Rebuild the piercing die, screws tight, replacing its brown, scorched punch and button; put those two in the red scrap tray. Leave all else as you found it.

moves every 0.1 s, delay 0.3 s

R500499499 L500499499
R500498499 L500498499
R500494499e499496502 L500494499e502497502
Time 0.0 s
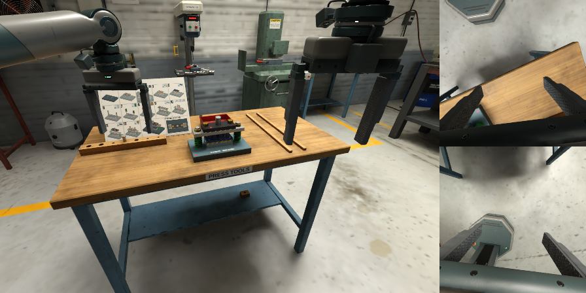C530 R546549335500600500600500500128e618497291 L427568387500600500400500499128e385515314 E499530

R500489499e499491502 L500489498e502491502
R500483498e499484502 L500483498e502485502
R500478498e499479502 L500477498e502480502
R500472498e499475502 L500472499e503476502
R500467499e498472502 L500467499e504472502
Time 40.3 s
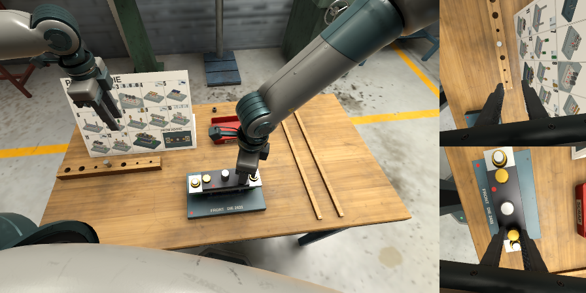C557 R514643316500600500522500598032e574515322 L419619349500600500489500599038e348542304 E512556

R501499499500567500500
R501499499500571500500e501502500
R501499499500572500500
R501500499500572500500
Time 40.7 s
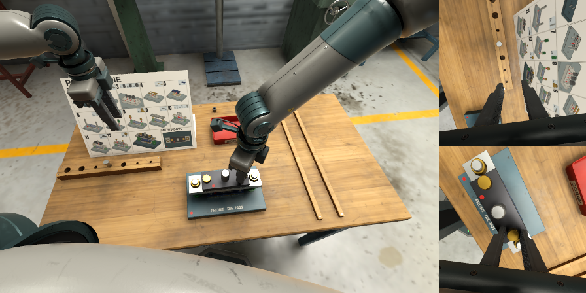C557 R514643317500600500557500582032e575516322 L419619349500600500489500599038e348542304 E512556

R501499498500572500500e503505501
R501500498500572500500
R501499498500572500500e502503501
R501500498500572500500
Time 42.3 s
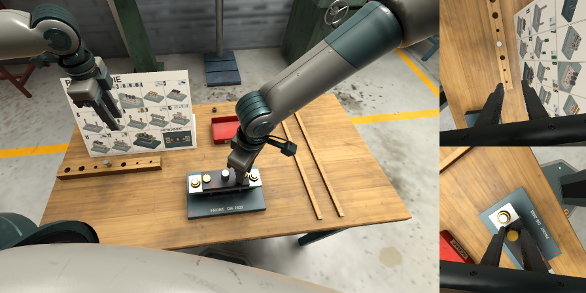C557 R514643317500600500435500424032e579521323 L419619349500600500489500599038e348542304 E512556

R501499498501572500500
R501500499501572500500e503506501
R501500499500572500500
R501500499500560500500
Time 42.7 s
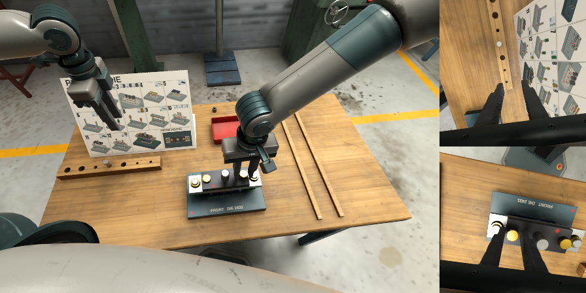C557 R514643317500600500400500495032e580522323 L419619349500600500489500599038e348542304 E512556

R501499498500539500500e501503500
R501499499
hold
hold
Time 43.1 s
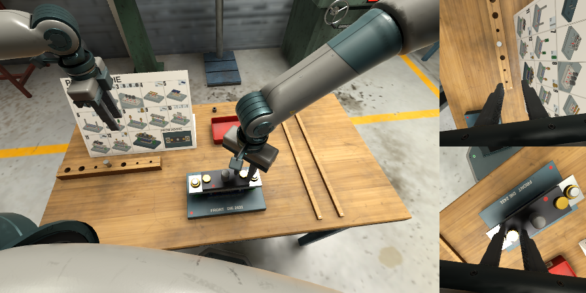C557 R514643317500600500424500565032e582524324 L419619349500600500489500599038e348542304 E512556

hold
R501500498500500500468
hold
hold
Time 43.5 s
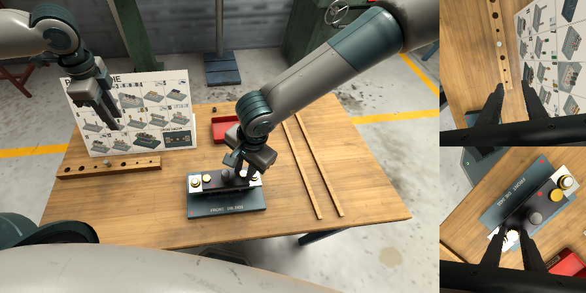C557 R514642317500600500430500572032e582524324 L419619349500600500489500599038e348542304 E512556

hold
R501500498500496500500
R501500498500477500500
R501499498500455500500e497498500
R501499498500438500500
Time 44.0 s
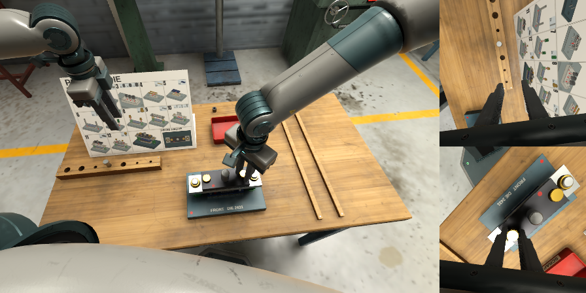C557 R514643317500600500430500572023e582524323 L419619349500600500489500599038e348542304 E512556

R501499499500431500500e495495500
R501499499500429500500
R501499499500428500500e494495500
R501499498500428500500
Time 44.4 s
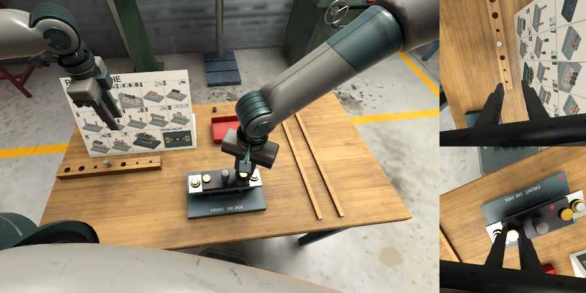C557 R514643317500600500405500531023e581523323 L419619349500600500489500599038e348542304 E512556

R501499498500428500500e494494499
R501499498500428500500
R501499498500428500500e494495499
R501499498500428500500
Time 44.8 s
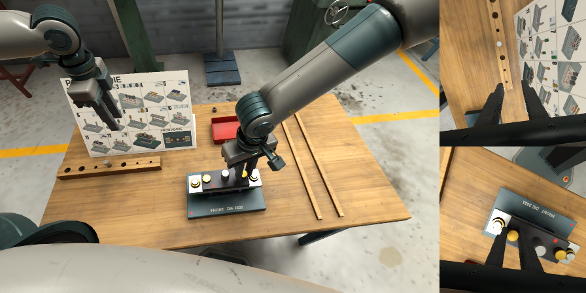C557 R514643317500600500412500453023e580522323 L419619349500600500489500599038e348542304 E512556

R501499498500428500500e495496500
R501499498500428500500
R501499498500428500500e494495499
R501499498500428500500
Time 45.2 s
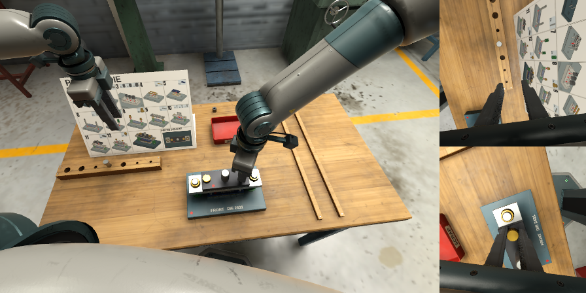C557 R514643317500600500473500404023e579520323 L419619349500600500489500599038e348542304 E512556

R501500498500428500500
R501499498500428500500e495497500
R501499498500427500500
R501499498500427500500
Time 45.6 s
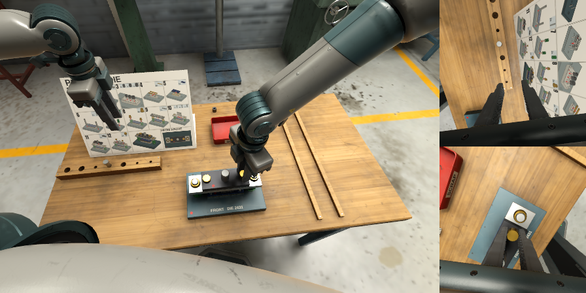C557 R514642317500600500552500414023e577518323 L419619349500600500489500599038e348542304 E512556

R501499498500428500500e495496499
R501499498500428500500
R501498498500428500500
R501498498500428500500e497498500
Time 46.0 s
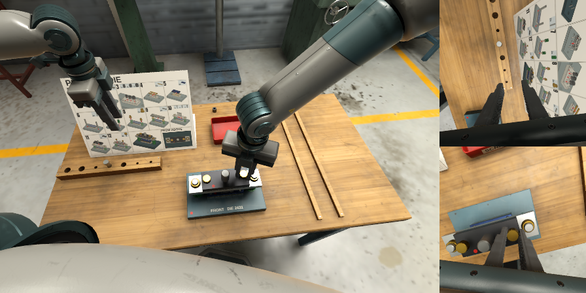C557 R515643317500600500598500479023e576517323 L419619349500600500489500599038e348542304 E512556

R501498499500428500500
R501498499500428500500e496497500
R501498499500431500500
R501497499500450500500
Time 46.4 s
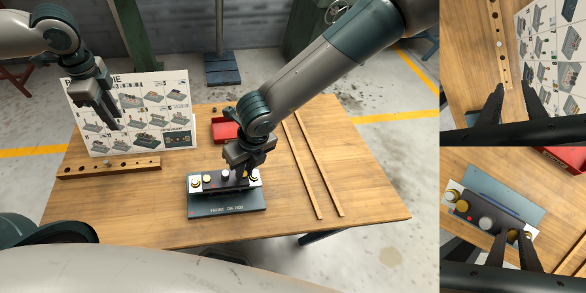C557 R514642316500600500583500556023e576516322 L419619349500600500489500599038e348542304 E512556

hold
R501498499501490500500
hold
hold
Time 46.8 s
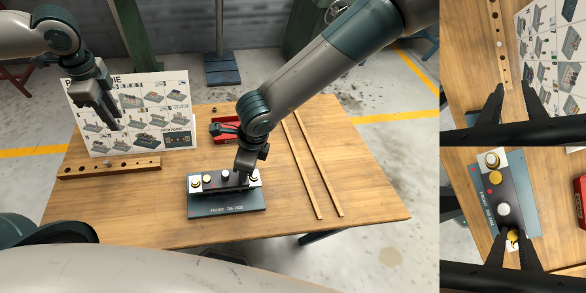C557 R515642317500600499527500596023e575515322 L419619349500600500489500599038e348542304 E512556

R500500498
hold
hold
R501500499
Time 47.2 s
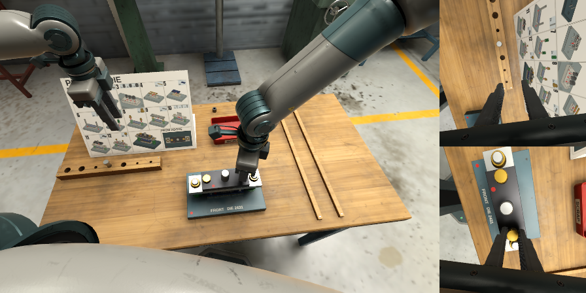C557 R515642317500600500522500597023e575515322 L419619349500600500489500599038e348542304 E512556

R501501499500500500511
hold
R501501499
hold
R501498498500501500500
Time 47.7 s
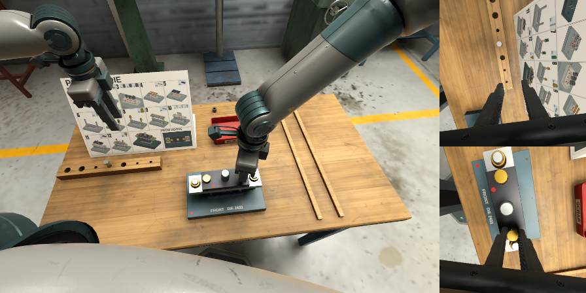C557 R514642317500600500522500597028e575515322 L419619349500600500489500599038e348542304 E512556

R501487498500508500500e500489495
R500476498500516500500
R494469498500522500500
R486469497500525500503
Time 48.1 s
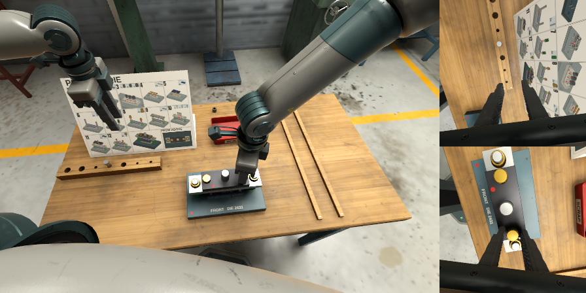C557 R514643317500600500523500597034e574515322 L419619349500600500489500599038e348542304 E512556

R469478495500526500500
R453488494500526500500e456494503
R440496492500526500500e441500506
R436500492500526500500e436502504
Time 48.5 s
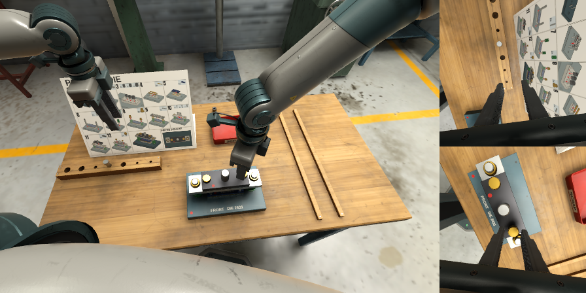C557 R513634316500600500542500591035e574508320 L419619349500600500489500599038e348542304 E512556

R448504492500526500500e448506503
R465507493500528501500e470515506
R484506496501538501500e489515506
R495503498501551501500e496509504 L503498499500500500500
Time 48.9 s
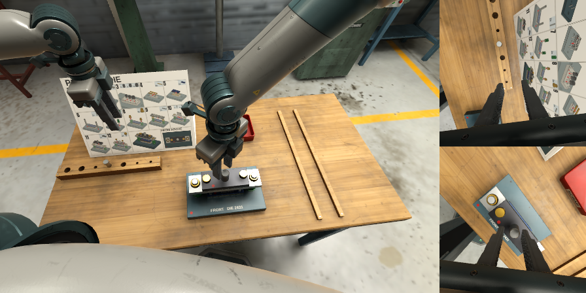C557 R496632315501600500567500574037e558507320 L419619349500600500489500599038e348542304 E512556

R500501499501562501500e494498499
R500500499500568501500
R499499498500570500500e487488493
R500499498500571500500
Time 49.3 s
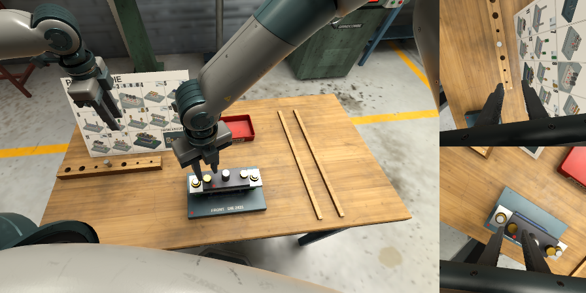C557 R487634314501600500591499542037e550510322 L419619349500600500489500599038e348542304 E512556

R501499498500572500500e482482489
R501499499500572500500
R501499499500572500500
R501499499501571500500e476482485
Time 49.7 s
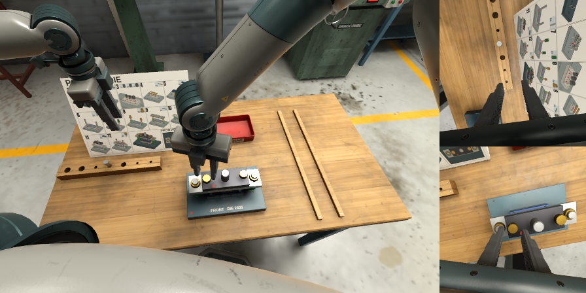C557 R487634314501600500594499467037e546506320 L419619349500600500489500599038e348542304 E512556

R501499499501569500500
R501499499501567500500e480486487
R501499498500566500500e487492492
R501499498500565500500e495498498
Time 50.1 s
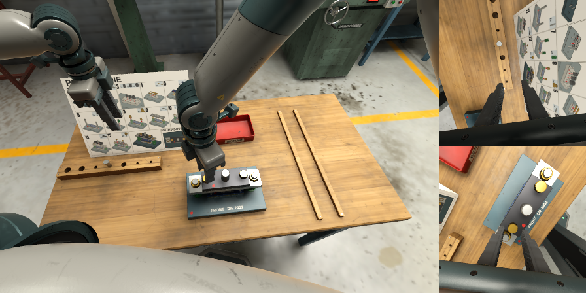C557 R487634314500600499541499409037e540500316 L419619349500600500489500599038e348542304 E512556

R502500499500565500500e499501501
R501500499501565500500e500502501
R501500499501565500500e501503502
R500499498501565500500e503504503
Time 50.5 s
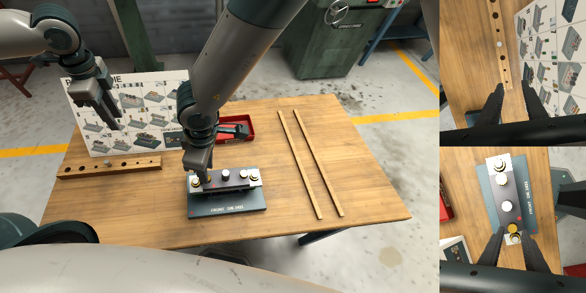C557 R487634314501600500467500406037e534495312 L419619349500600500489500599038e348542304 E512556

R500499498500564500500e504504504
R501499498500564500500e502503503
R502499499500565500500e501502502
R501499499501565500500e502503502
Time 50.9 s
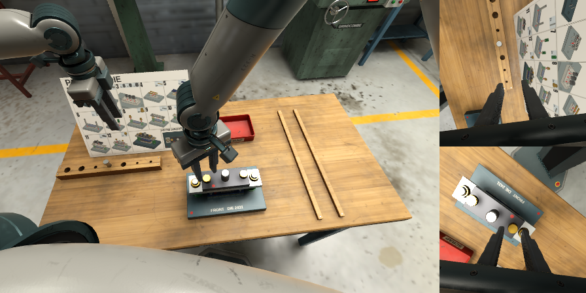C557 R487634314500600500412500452037e534495312 L419619349500600500489500599038e348542304 E512556

R501499499501564500500e500502501
R501499499500550500500
R501499499500531500500e500502501
hold
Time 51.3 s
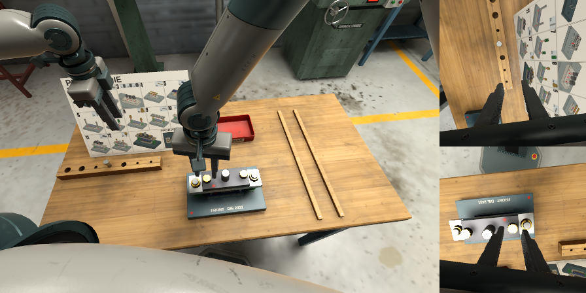C557 R487634314500600500403500522037e535496312 L419619349500600500489500599038e348542304 E512556

hold
hold
hold
R501510498500504500500e499512508
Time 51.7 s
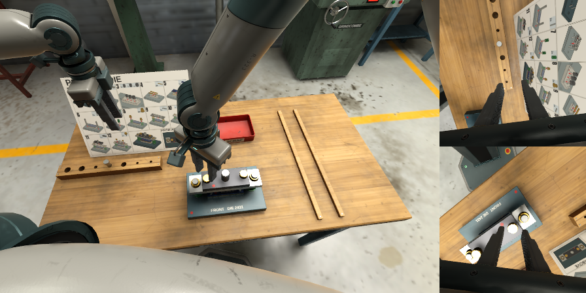C557 R487634314500600500422500562037e534495312 L419619349500600500489500599038e348542304 E512556

R501520498500508500500e498521513
R501526498500509500500e500529517
R501524499500507500500e504529517
R501516499e505522513
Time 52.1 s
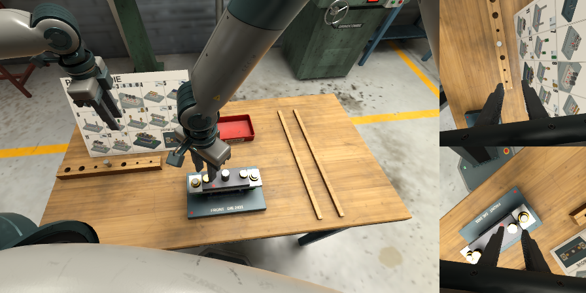C557 R487635314500600500423500564037e534496312 L419619349500600500489500599038e348542304 E512556

Re505513508
hold
R501500498501500500463
hold
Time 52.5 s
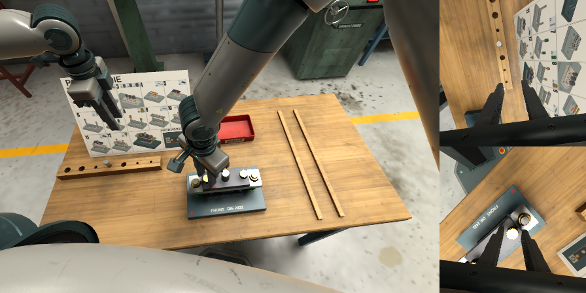C557 R487643314500600499428501570037e535504317 L419619349500600500489500599038e348542304 E512556

hold
hold
R501499498500496500500e506506504
R501499498500477500500e528525517
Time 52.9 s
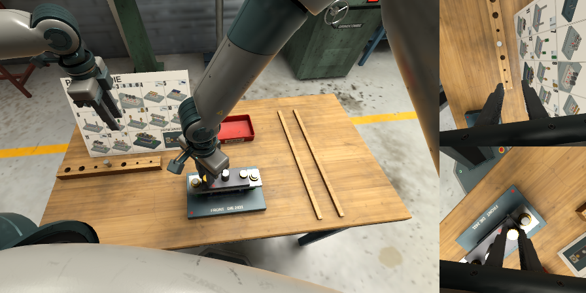C557 R487643314500600500429500570022e535505318 L419619349500600500489500599038e348542304 E512556

R500499498500454501500e550548528
R501499498499437501500e557558530
R501499498499429501500
R501499498499427500500
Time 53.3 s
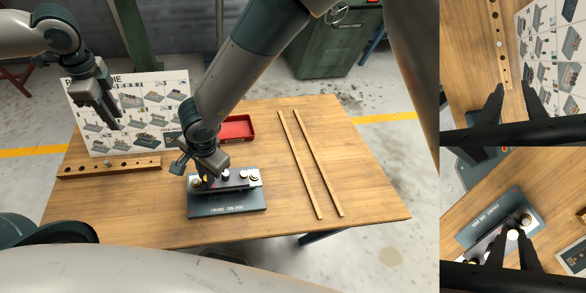C557 R487643314501600501421500561022e537507319 L419619349500600500489500599038e349542304 E512556

R501499498500426500500
R501499498500426500500
R501499498500426500500
R501499498500427500500e503507502
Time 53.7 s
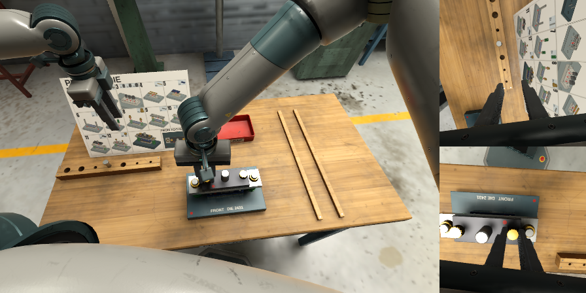C557 R487643313500600500401500488022e551521325 L419619349500600500489500599038e348542304 E512556

R501499498500427500500
R501499498500427500500e502504501
R501499498500426500500
R501499498500426500500e502504501
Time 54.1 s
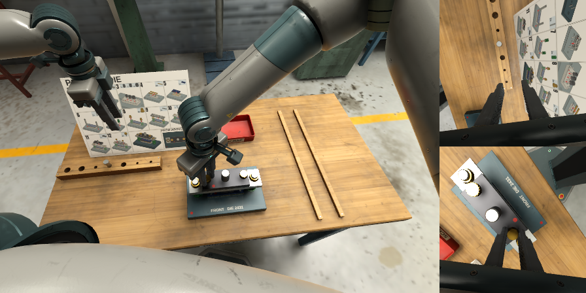C557 R487643313500600500442500418023e553524327 L419619349500600500489500599038e348542304 E512556

R501499499500426500500
R501499499500426500500e501503501
R501499499500426500500
R501499499500427500500
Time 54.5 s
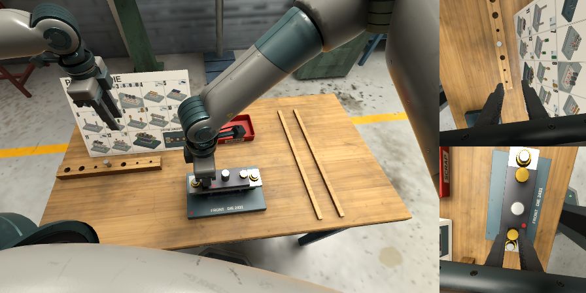C557 R487642313500600500521500402023e554525327 L419619349500600500489500599038e348542304 E512556

R501499499500427500500e502504501
R501499499500427500500
R501499499500426500500e502503501
R501499499500426500500
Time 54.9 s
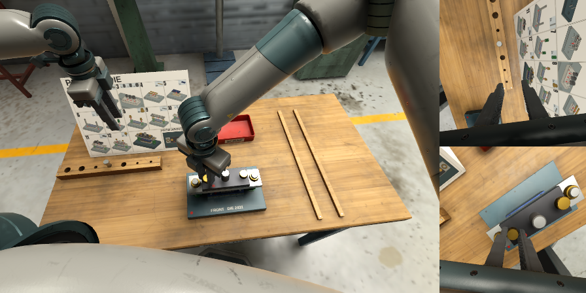C557 R487643314500600500586500450023e555526327 L419619349500600500489500599038e348542304 E512556

R501499499500426500500e502503501
R501499499500426500500 L501499498
R501499499500426500500e500501500
R501499499500427500500
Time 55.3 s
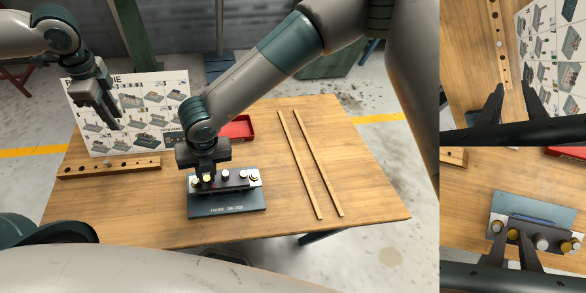C557 R487643314500600500595500530023e555527328 L419619349500600500489500599038e348542304 E512556

R501499499500430500500
R501499499500450500500
R501499499500472500500
hold
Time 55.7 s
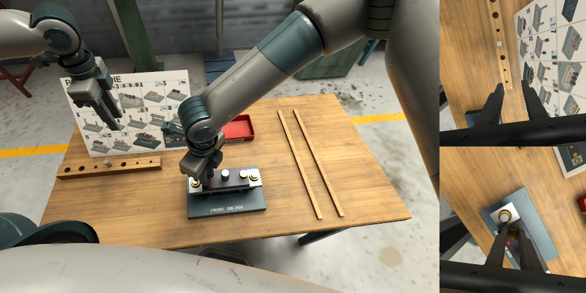C557 R487642314500600500543500590023e556527328 L419619349500600500489500599038e348542304 E512556

hold
R501499498500499500500
hold
R501499498500500500510
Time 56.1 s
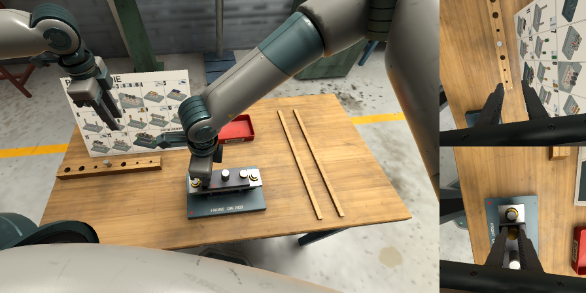C557 R487642314500600500510500599022e556528328 L419619349500600500489500599038e348542304 E512556

R501499498500500500509
hold
hold
R500499499500512500500e498499500
R500500499500534500500
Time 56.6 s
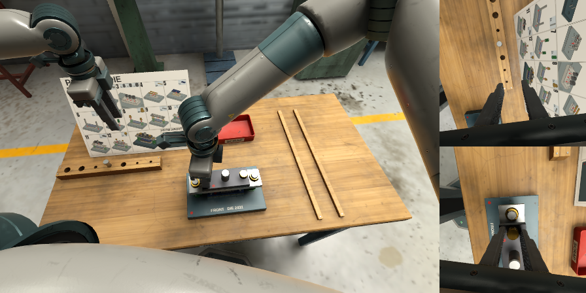C557 R487642313500600500510500600032e556528328 L419619349500600500489500599038e348542304 E512556

R500500499500555500500e498498500
R501500499500568500500
R501499499500572500500
R502499499500573500500e500500500
